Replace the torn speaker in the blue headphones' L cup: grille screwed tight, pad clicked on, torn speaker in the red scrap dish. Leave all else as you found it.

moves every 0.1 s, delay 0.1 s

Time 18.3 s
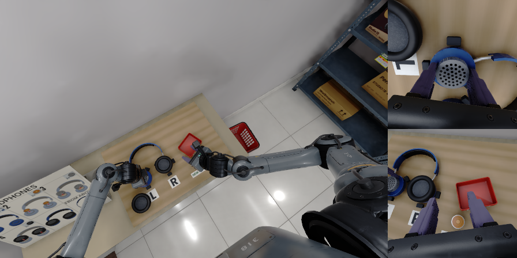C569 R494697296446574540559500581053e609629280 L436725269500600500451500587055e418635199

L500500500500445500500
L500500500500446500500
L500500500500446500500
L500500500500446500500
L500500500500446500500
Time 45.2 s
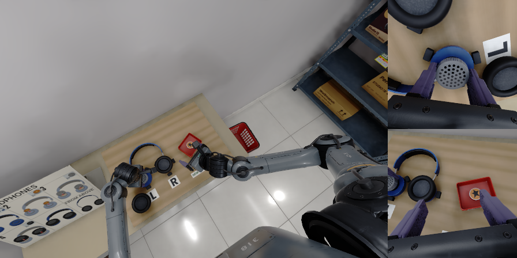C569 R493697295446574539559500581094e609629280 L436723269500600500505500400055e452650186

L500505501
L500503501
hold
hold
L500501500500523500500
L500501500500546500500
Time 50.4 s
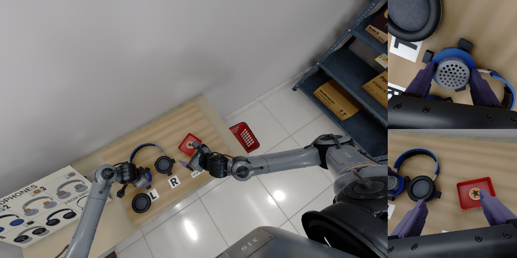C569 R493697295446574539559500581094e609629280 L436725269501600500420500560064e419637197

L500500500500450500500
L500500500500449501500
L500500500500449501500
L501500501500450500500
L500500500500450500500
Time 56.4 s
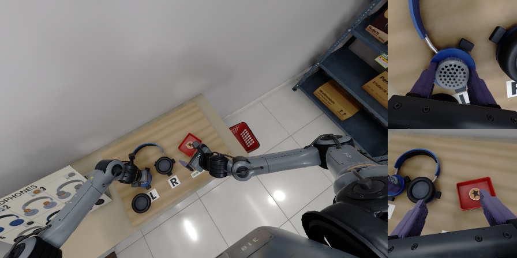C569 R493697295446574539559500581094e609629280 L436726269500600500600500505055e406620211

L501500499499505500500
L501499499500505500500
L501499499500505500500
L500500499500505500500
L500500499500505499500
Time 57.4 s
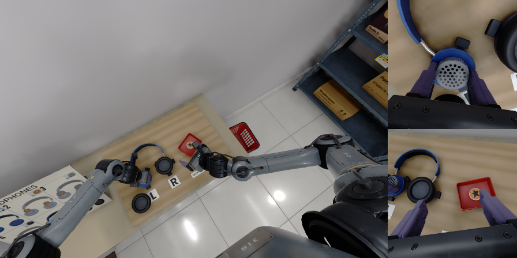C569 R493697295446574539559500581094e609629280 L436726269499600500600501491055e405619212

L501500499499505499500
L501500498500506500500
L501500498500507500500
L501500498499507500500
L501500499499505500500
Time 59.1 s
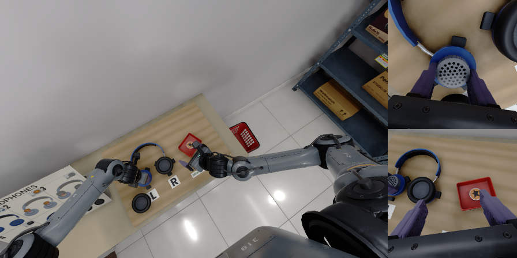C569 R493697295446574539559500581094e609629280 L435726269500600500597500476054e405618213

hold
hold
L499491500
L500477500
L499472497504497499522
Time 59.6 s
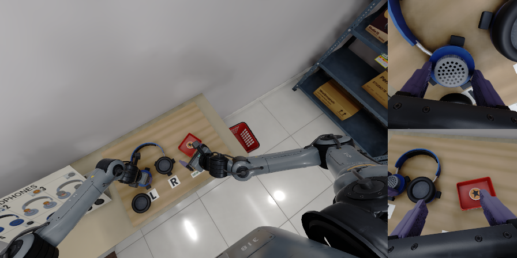C569 R493697295446574539559500581094e609629280 L436724269500600500597500476072e404617213

L500477490509493498500
L501487483512491497500
L501495482514490498500
L500499483514489498500
L501501484514490498500
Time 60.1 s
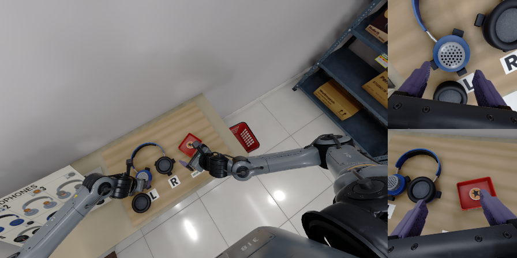C569 R493697295446574539559500581094e609629280 L436714263502599517599500489084e394613196

L500501484514490500500
L500501483515489500500
L500500483515489500500
L499500483514490502500
L498500484514490502500
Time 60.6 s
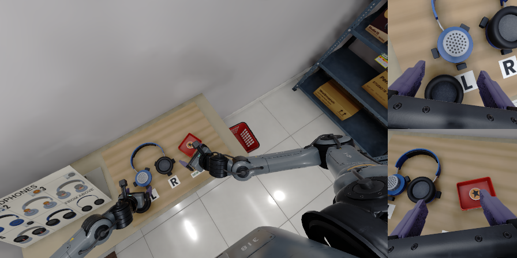C569 R493697295446574539559500581094e609629280 L436714254497591542600500509094e391612175

L498501483515490503500
L498500482514490504500
L498500483513490504500
L498500488510492503500
L499501494
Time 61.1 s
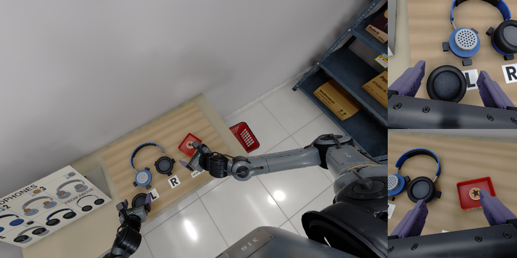C569 R493697295446574539559500581094e609629280 L435714245482577561596500528094e395616165

L500500499502499501500
hold
hold
hold
L501512499500501500500
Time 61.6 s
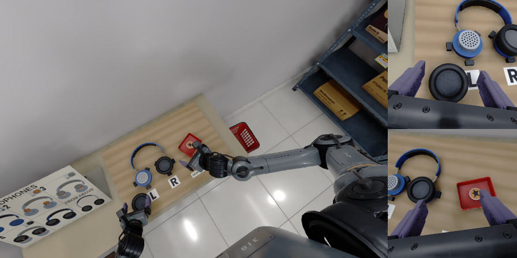C569 R493697295446574539559500581094e609629280 L435714243479574564595500531094e397619164

L501523499
L502524499
L501521499
L500519500
L499517500
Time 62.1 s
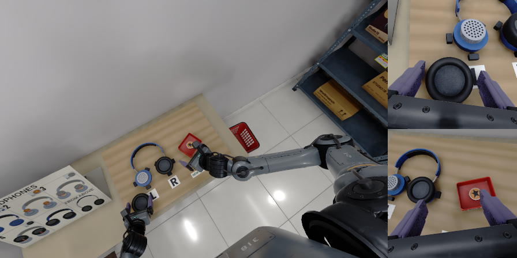C569 R493697295446574539559500581094e609629280 L436724243479574565595500530094e401623166

L500510500
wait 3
L500500500500500500460
L500500500500500500460
L500500500500500500460
hold
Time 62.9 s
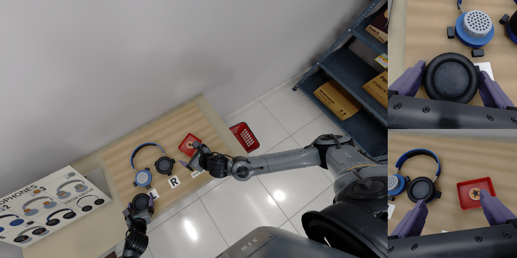C569 R493697295446574539559500581094e609629280 L435728243479574565595500530094e403625167

hold
L500500500500500500490
L500498500500500500490
L500487500500500500490
L500474502
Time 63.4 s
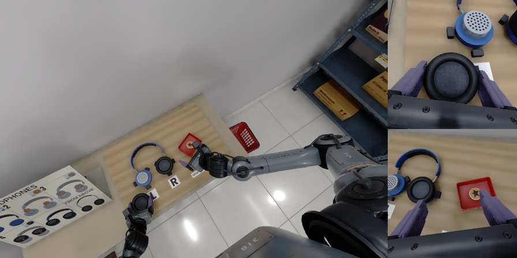C569 R493697295446574539559500581094e609629280 L435727243479574565595500530089e403625167

L499465510500502500500
L499465522500504500500e484482505
L500479538500507500500
L501495549500510500500
L501502551500510500500
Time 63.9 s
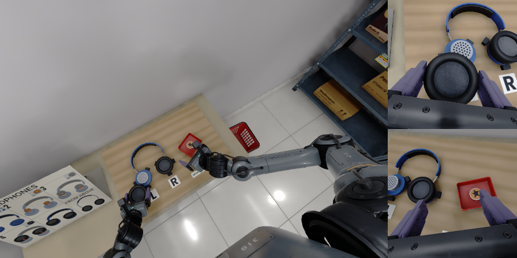C569 R493697295446574539559500581094e609629280 L435713255484574566597500523089e396618168

L499505545500509499500
L499511530500506499500
L500514515500503500500
L501510505
L500504501
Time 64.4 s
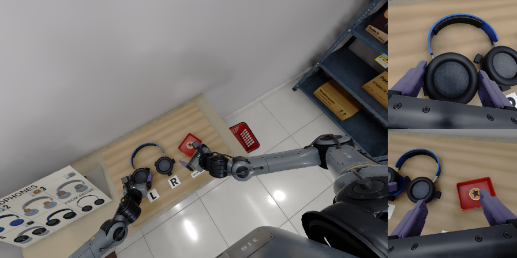C569 R494697295446574539559500581094e609629280 L435719273492574567599500511089e398621180

hold
hold
L501501499
L500502499
L500504500
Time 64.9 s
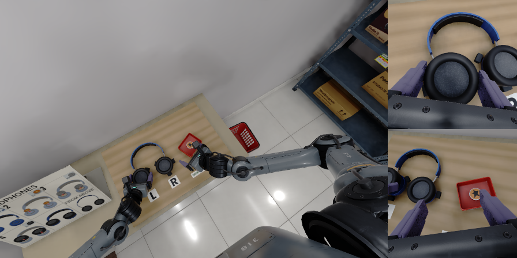C569 R493697295446574539559500581094e609629280 L435719273492574567599500511089e398621180

L500504500
L500504500
L500504500
L500503500
hold
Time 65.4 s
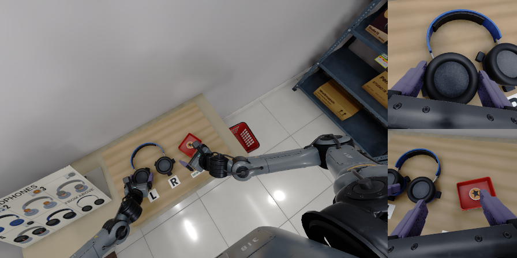C569 R493697295446574539559500581094e609629280 L435721273492573567599500511089e399622181

hold
hold
L500503500
L500505500
L500507499
L500507499
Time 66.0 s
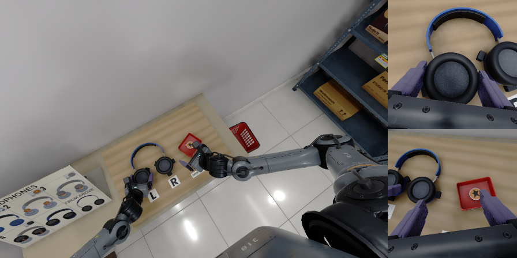C569 R493697295446574539559500581094e609629280 L435723273492573567599500511089e400623181

L501507498
L501509497
L501511497
L501513496
L501513496
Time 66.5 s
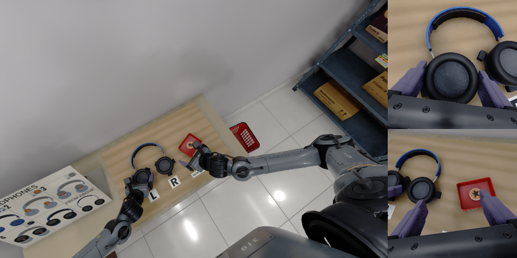C569 R493697295446574539559500581094e609629280 L435724273492573568599500511089e400624181

hold
hold
L501509497
L500505498
L500502499
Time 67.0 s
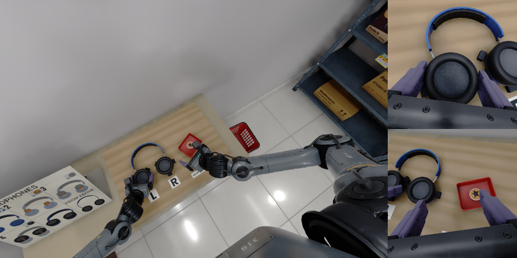C569 R493697295446574539559500581094e609629280 L435723273492572569599500511089e400624181

L500498500
L500497500
L500496500
hold
L501498500
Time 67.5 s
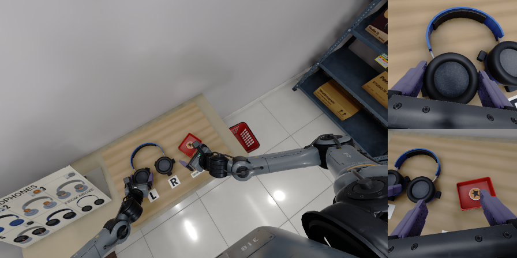C569 R493697295446574539559500581094e609629280 L435722273492574567599501511089e400623181

L501499500500501499500
hold
hold
L501501500
L501502500
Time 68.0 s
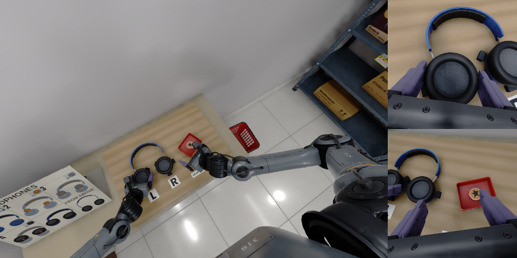C569 R493697295446574539559500581094e609629280 L435722273492574567599501511088e399623181

L500502499
L500503499500500500510
hold
hold
hold
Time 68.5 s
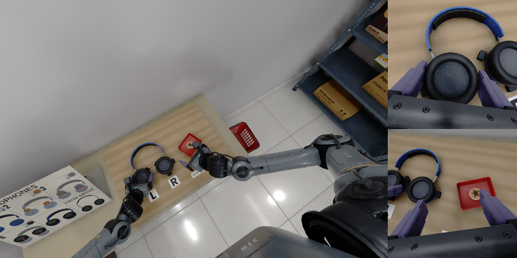C569 R493697295446574539559500581094e609629280 L435723273492573568599500511094e400624181

L500497500
L500484500
L500469498
L502461488
L505460475e483477479
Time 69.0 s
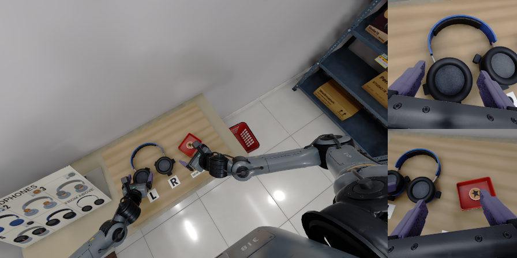C569 R493697295446574539559500581094e609629280 L435714272492573567599500511094e397620179

L508466463
L509472459
L509480463
L507485473
L504492486
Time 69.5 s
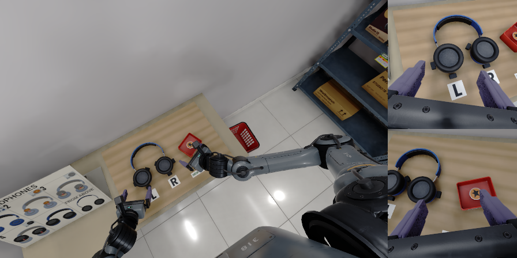C569 R493697295446574539559500581094e609629280 L440698253493574567599500511094e391610165

hold
hold
hold
hold
hold
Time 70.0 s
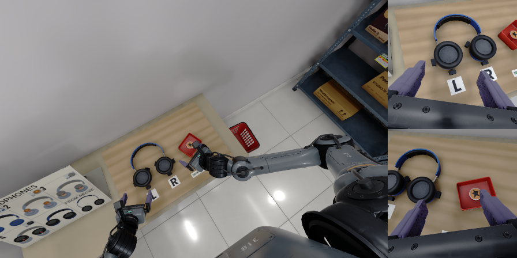C569 R493697295446574539559500581094e609629280 L440697251492574567599500511094e390608163

hold
hold
hold
hold
hold
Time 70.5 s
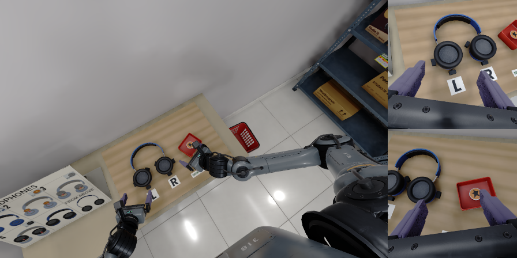C569 R493697295446574539559500581094e609629280 L440697251492574567599500511094e390609163

done
